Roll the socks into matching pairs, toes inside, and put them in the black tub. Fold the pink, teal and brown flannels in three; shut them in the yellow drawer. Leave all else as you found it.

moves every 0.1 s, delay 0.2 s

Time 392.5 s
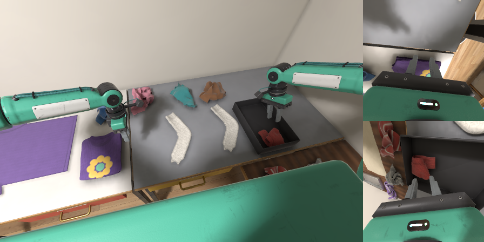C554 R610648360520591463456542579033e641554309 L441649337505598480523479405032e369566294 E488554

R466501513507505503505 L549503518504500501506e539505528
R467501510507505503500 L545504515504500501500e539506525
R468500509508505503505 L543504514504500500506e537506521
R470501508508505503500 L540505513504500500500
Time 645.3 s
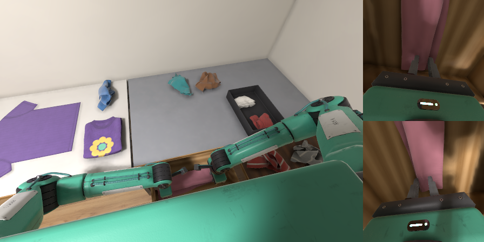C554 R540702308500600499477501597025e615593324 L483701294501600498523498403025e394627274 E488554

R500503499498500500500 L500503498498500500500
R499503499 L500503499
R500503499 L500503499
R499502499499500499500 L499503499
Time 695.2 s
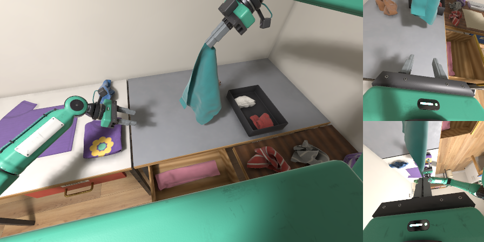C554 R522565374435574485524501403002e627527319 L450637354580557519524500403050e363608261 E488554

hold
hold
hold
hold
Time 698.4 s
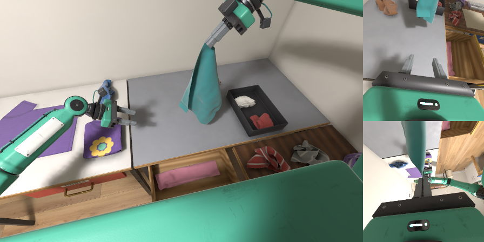C554 R522565374435574485524501403002e628526319 L450637354580557519524500403050e363608261 E488554

hold
hold
hold
hold
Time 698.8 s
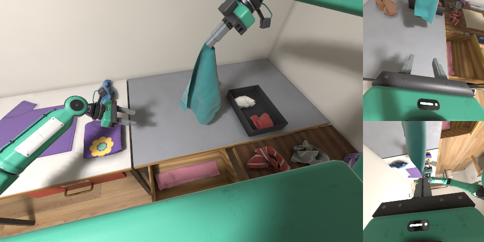C554 R522565374435574485524501403002e628526319 L450637354580557519524500403050e363608261 E488554

hold
hold
hold
hold
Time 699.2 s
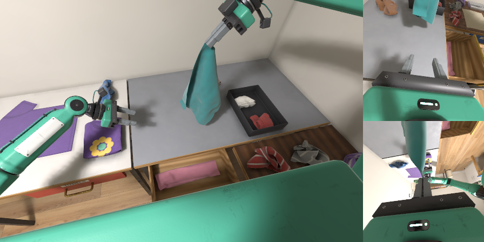C554 R522565374435574485524501403002e628526319 L450637354580557519524500403050e363608261 E488554

hold
hold
hold
hold
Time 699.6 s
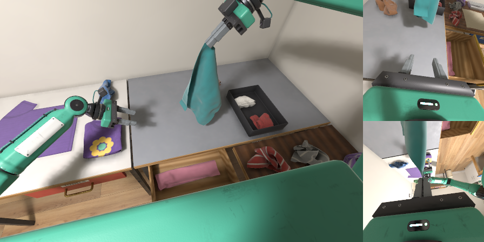C554 R522565374435574485524501403002e628526319 L450637354580557519524500403050e363608261 E488554

hold
hold
hold
hold
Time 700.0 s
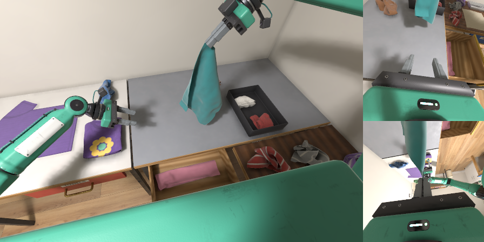C554 R522565374435574485524501403002e628526319 L450637354580557519524500403050e363608261 E488554

hold
hold
hold
hold
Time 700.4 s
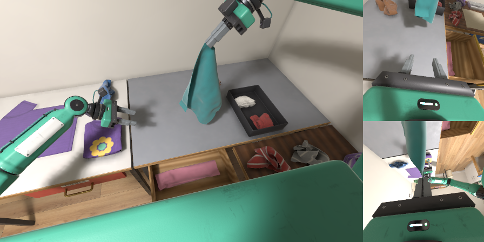C554 R522565374435574485524501403002e628526319 L450637354580557519524500403050e363608261 E488554

hold
hold
hold
hold
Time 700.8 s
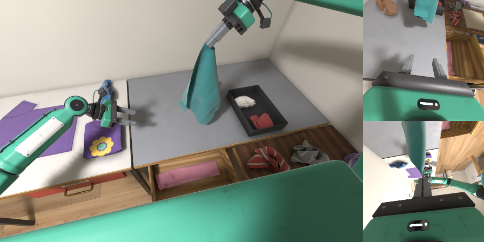C554 R522565374435574485524501403002e628526319 L450637354580557519524500403050e363608261 E488554

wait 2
L511499498501493499500
L523498497502485498497
L528497496502482497500
R500499498 L527497497502482497500
L526498498503482497500
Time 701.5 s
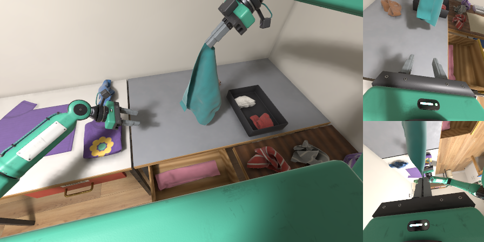C554 R522565374435574485524501403002e628526319 L455637354578556528534501406048e363609259 E488554

L526497499503483496500
L526497500502483496500
L525497501502482496497
L525497502502481497500
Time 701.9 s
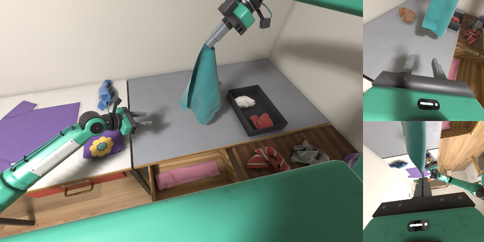C554 R521565374435574485524501403002e627527319 L467636353570551550557502418047e366614256 E488554

L524498503502482497500
L523498505503482497500
L522498505504483498500
L523498505504483499500
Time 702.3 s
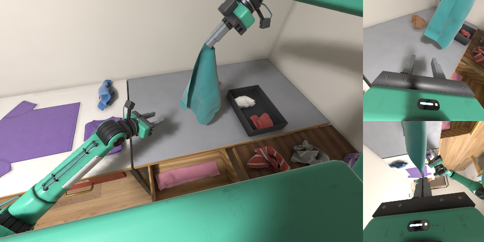C554 R521565374435574485524501403002e627527319 L478635354558546568576500435044e383631253 E488554

L523498506503483499497
L523498505503484499500
R499499499 L522498505503484499500
L522499505503484499500
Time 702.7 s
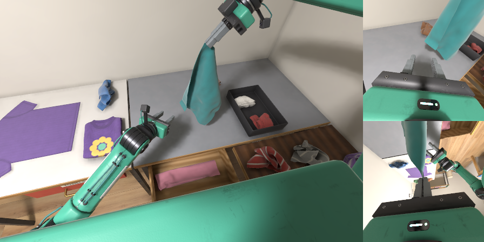C554 R521565374435574485524501403002e627527319 L488635357540541582590500456042e409646247 E488554

L522498505503484499500
L522498505503484499500
L520498504503484499500
L512498502502490500500
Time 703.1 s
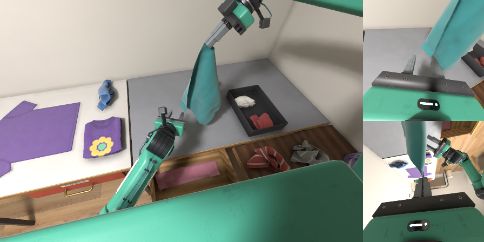C554 R521565374435574485524501403002e627526320 L497634359523537590597500475041e436652242 E488554

L504498500
hold
hold
hold
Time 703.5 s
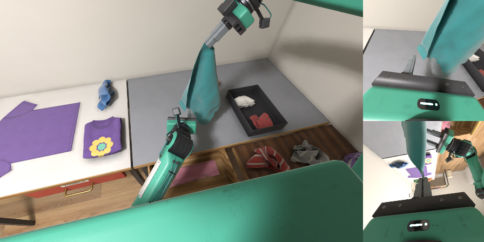C554 R521565374434574485524501403002e626526320 L504634361507534594600500492041e451651240 E488554

hold
hold
L499499498
hold
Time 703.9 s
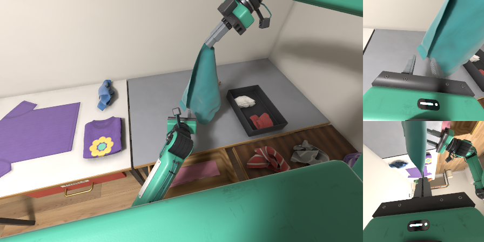C554 R521565374435574485524501403002e627526320 L504634361507534594600500492041e451651240 E488554

hold
hold
hold
hold
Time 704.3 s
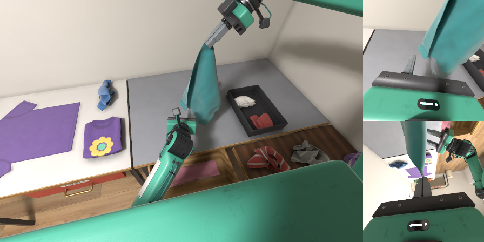C554 R521565374435574485524501403002e627526320 L504634361507534594600500492041e451651239 E488554

hold
hold
hold
hold
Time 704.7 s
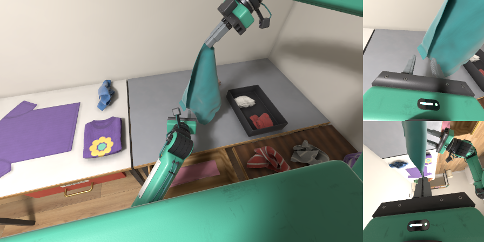C554 R521565374435574485524501403002e627526320 L504634361507534594600500492041e451652239 E488554

hold
hold
hold
hold
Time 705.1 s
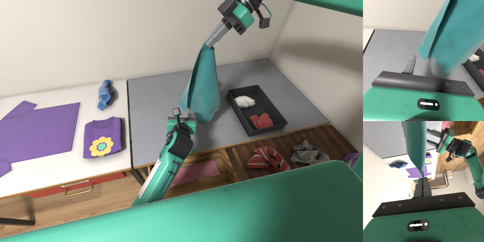C554 R521565374435574485524501403002e627526320 L504634361507534594600500492041e451651239 E488554

L501501506
L503503513
L504505516
L503505515e501496514
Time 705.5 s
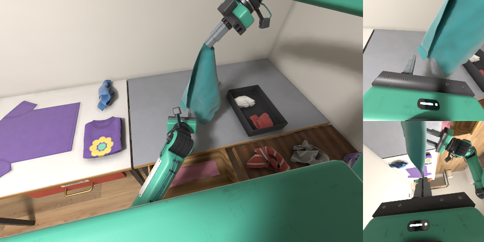C554 R521565374435574485524501403002e627526320 L504634363507534594600500492041e452651240 E488554

L501504514e492496519
L500504514e486496523
L498504512e489497519
L498502509e496497511
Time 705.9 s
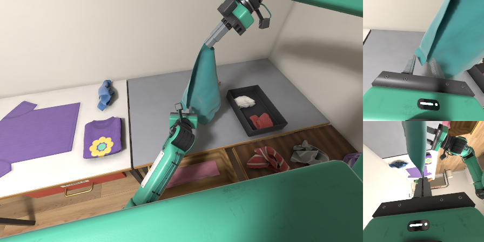C554 R521566374435574485524501403002e626526320 L506637370507534594600500492041e451650246 E488554

L500500504e500498505
Le501499502
hold
L499499498501500500494
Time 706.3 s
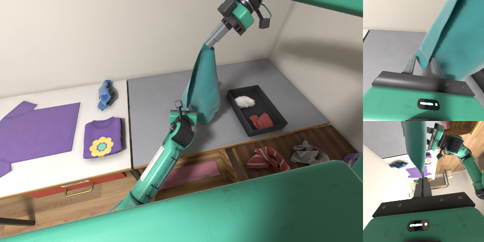C554 R521566374435574485524501403002e627527319 L506638374507534594600500492041e449649251 E488554

hold
L499499499500500500496
hold
hold
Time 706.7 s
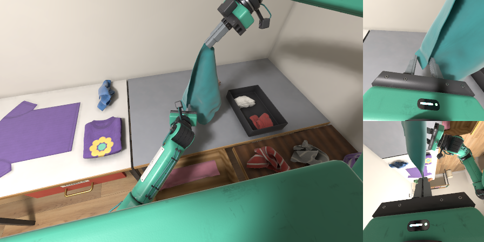C554 R521566374435574485524501403002e627527320 L506638373507534594600500492035e449649251 E488554

L499499499500500500494
hold
L499499499500500499494
hold
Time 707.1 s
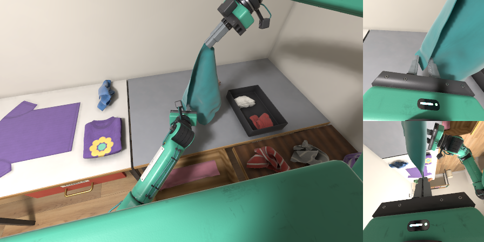C554 R521566374435574485524501403002e627527320 L506638374507534594600500492025e449649251 E488554

L499499498500500500494
hold
hold
L500499499500500500496
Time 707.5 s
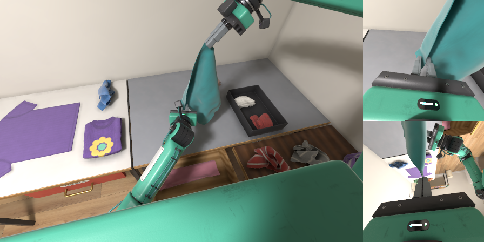C554 R521566374435574485524501403002e627527320 L505638374507534594600500492013e449649251 E488554

hold
L499499499500500500497
L499499499
L499499499501500500497
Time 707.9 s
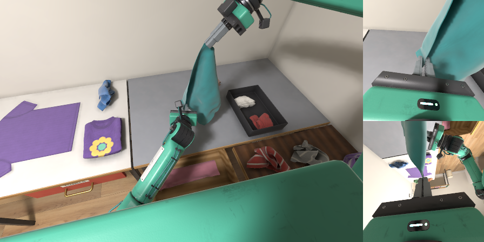C554 R521566374435574485524501403002e627527320 L506638374507534594600500492002e449649251 E488554

hold
hold
L499499499500500500504
hold
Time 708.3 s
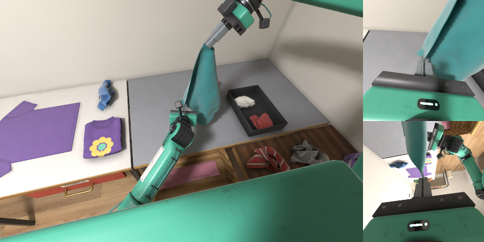C554 R521566374435574485524501403002e627527320 L506638374507534594600500492002e449649251 E488554

hold
hold
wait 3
R501501497 L496497495498502501500
R504503495499500501500 L493495492496504503500
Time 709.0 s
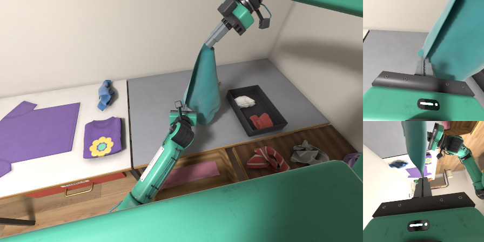C554 R521566374435574485524501403002e627527320 L505638374507534594600500492002e449649251 E488554

R505503493 L490494490494505505500
R506503493500500501500 L489494489494506505500
R507503493500500501500 L489494488493507506500
R507504492 L488494487493507506500
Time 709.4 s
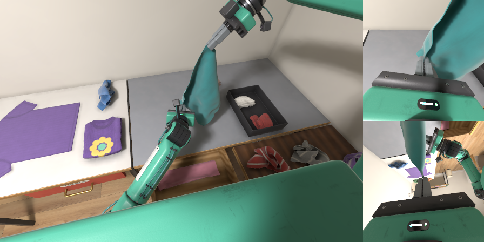C554 R522567373434573484524501403002e628528318 L504637372510538592599503488002e444649252 E488554

R507505492499500501500 L487493486492508506500
R508505492499500502500 L486493486492508507500
R508505491500500502500 L485493486491508508500e476493515
R509506491500500502500 L485492485491509508500e477492516
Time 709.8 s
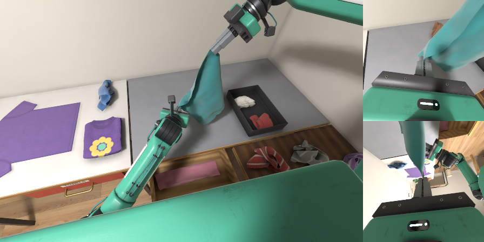C554 R526569370433572484524501403002e632530316 L498635366516550585597510476002e436648255 E488554

R508507491500500502500 L485491484491510508500e480492516
R508508490499500502500 L485490483490510508500e482491516
R508509490499500502500 L485489483490510508500e484489518
R508509490 L485489483490509508500
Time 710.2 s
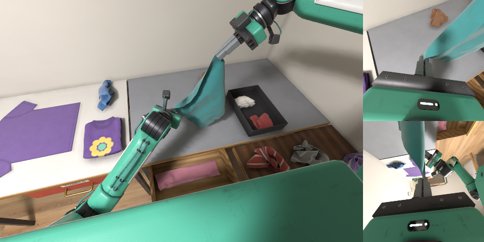C554 R530572367430570484524501403002e637534311 L492632360520562576591518462002e426646261 E488554

R508510489500500502500 L486488483490510509500
R507510489500500502500 L486488483489510509500
R507511489499500502500 L486487483489510509500
R506512489499500502500 L486487484489510509500
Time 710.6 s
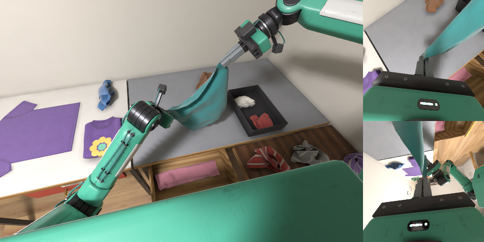C554 R534576363428568483524501403002e641538307 L486627353521575562581522446002e420641268 E488554

R505512488499500502500 L487486484489510509500
R505512488500500502500 L488485483489511509500e487480524
R505513489500500502500 L489485483490511508500e479474527
R503513489500500502500 L489485484490510508500e471466530
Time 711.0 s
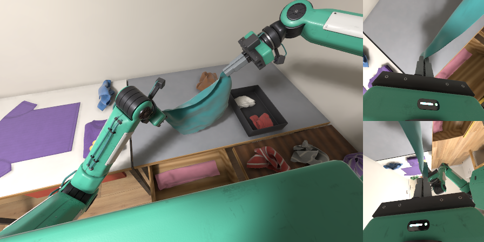C554 R536581359426565482524501403002e644542303 L481623347519585548571522433002e416635277 E488554

R503513489499500502500 L490485485490510509500e464455533
R502513489499500502500 L491485485490509508500e463448532
R502513489 L492486485490509508500e469449528
R502512489500500502500 L492486486490509507500e476453523
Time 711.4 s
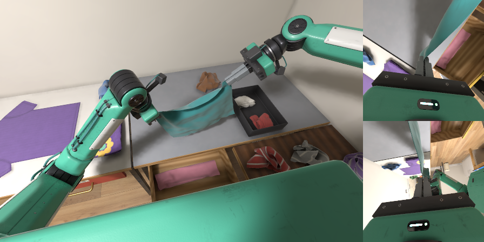C554 R539588354424563482524501403002e647545299 L476616340512594531555519418002e404621289 E488554

R501512489 L493485487491509507500e482456520
R501512490499500502500 L494486487491508507500e486459517
R500511490 L494487487492508507500e490462515
R499510491500500501500 L494488488492507506500e492466512
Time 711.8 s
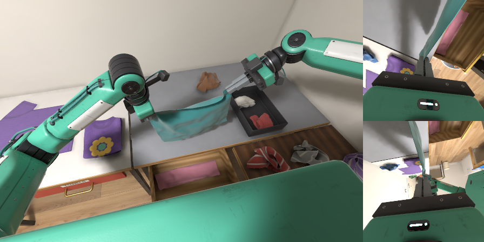C554 R540594350422560482524501403002e649547296 L472610334504599516541513410002e393600299 E488554

R499510492500500501500 L495488489493507505500e495469510
R500509492 L496489490494506505500e497471509
R500508492500500501500 L496490491494506505500e497476507
R501507494500500501500 L495491492495505504500e498479505
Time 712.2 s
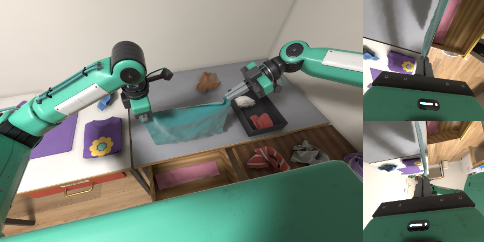C554 R540599347421558481524501403002e650549294 L470605330496600504530505405002e390585305 E488554

R500504496 L497494495497503502500e498487503
L498498497
hold
hold
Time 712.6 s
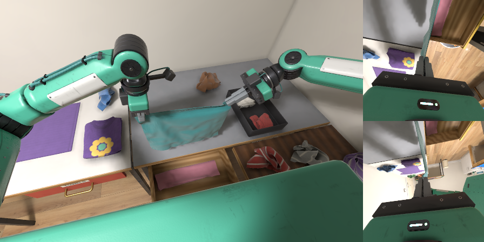C554 R540602345420557481524501403002e651550292 L469602327490600498524501403002e389577307 E488554

L499499499
hold
hold
hold
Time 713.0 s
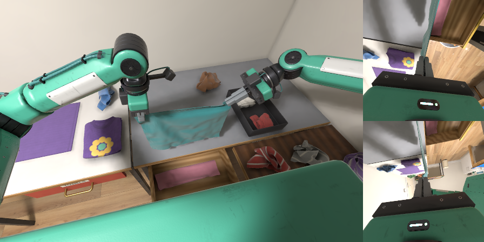C554 R540602344420557481524501403002e651550292 L469601327490599498524500403002e389576307 E488554

hold
hold
hold
hold
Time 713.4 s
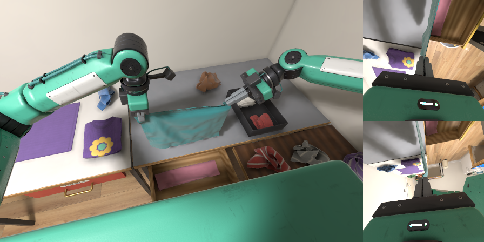C554 R540602344420557481524501403002e651550292 L469601327490599498524500403002e389576307 E488554

hold
hold
hold
hold
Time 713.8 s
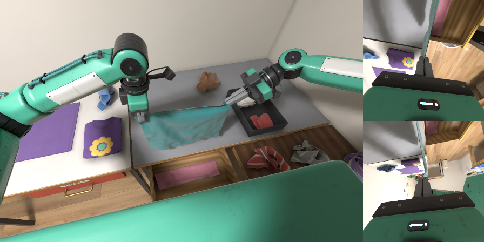C554 R540602344420557481524501403002e651550292 L469601327490599498524500403002e389576307 E488554

hold
hold
hold
hold
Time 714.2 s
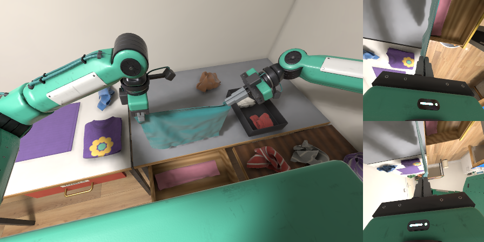C554 R540602344420557481524501403002e651550292 L469601327490599498524500403002e389576307 E488554

R503503491 L501506491e496496499
R505508484500501498500 L502513484e491493497
R506511483501501497500 L501515483e491490497
R504511487501500497500 L500515486500500499500e491488497
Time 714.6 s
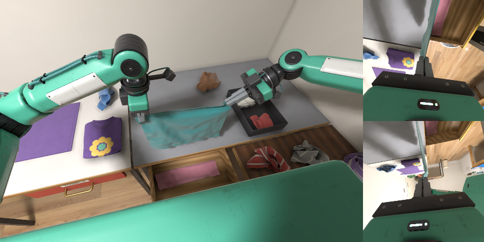C554 R540602344420557481524501403002e651551291 L469602327490599498524500403002e388575307 E488554

R503512492 L500515491e490489497
R502513497500500497500 L499515496500500499500e493487498
R500513502 L498515501499500499500e492486498
R498513506499500498500 L497515505498500498500e494488498
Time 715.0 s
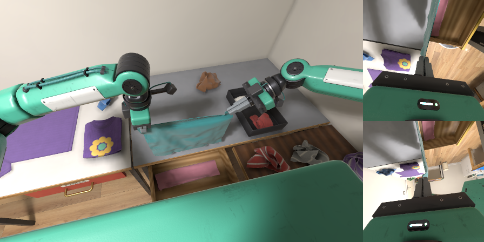C554 R543608338422560482524501403002e653552288 L470610321491600498524500403002e385571306 E488554

R497514511499500498500 L496514509e496495498
R497515515499500498500 L495514513498500499500
R496515517499500498500 L494515515497500498500
R496515518498500497500 L494515516497500498500
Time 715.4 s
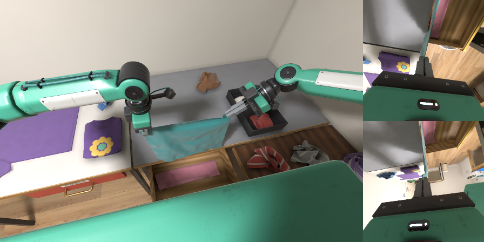C554 R542614341424562481524499403002e651552292 L469616323493600496524498403002e382566305 E488554

R495515520498500497500e485498526 L494515518498500498500
R495515521498500497500e483498527 L493515519498500498500
R495516522498501497500e483501526 L493517520497500498500
R494517523e483508525 L493518521497500498500
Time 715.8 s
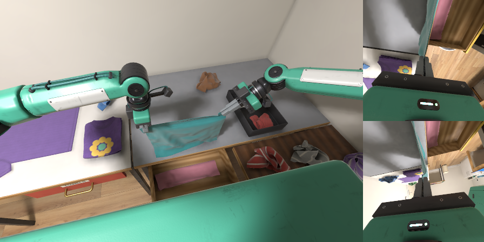C554 R540621348426563478524495403002e646552302 L468623330496600492524494403002e382570304 E488554

R494519524498500498500e482511524 L493519522497500499500e502506501
R495520524498500497500e480512525 L493520522497500498500e506510502
R494521525498500497500e478510525 L493520523497500498500
R494522524498500497500e476509526 L493523523497500498500
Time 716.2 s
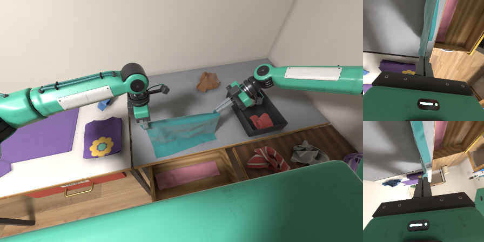C554 R538629358427564476524491403002e639554311 L465631339499599488524488404002e383573304 E488554

R494522525498500497500e475513524 L493523522497500498500
R494522524498500497500e477520520 L493523521497500498500
R495523523498500497500 L493522522497500498500e513515503
R495525522498500497500 L493525520497500498500e514522502
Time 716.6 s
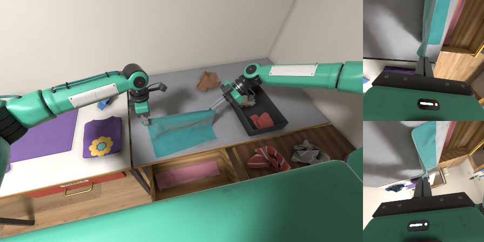C554 R536638368430566474524487404002e631559321 L463640349502598483523483404002e386578305 E488554

R494522523499500497500 L493522520498500498500
R494521522499500497500e475523514 L493522519498499498500
R495521520498500497500 L494521518498499497500
R496520519498500497500 L494520517498500497500
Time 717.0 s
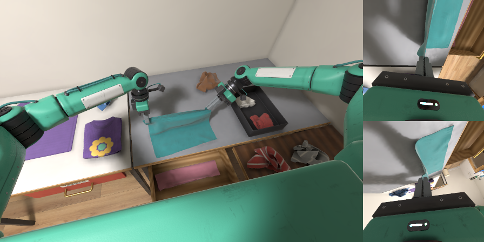C554 R533649378432567471524483404002e621566328 L461650359505598479523478405002e391584306 E488554

R496518518499500497500 L494518515498500498500
R496517517499500497500 L494516514498499498500
R497515516499500497500e475519508 L495515513498499498500
R497514514499500497500 L495515512498500499500
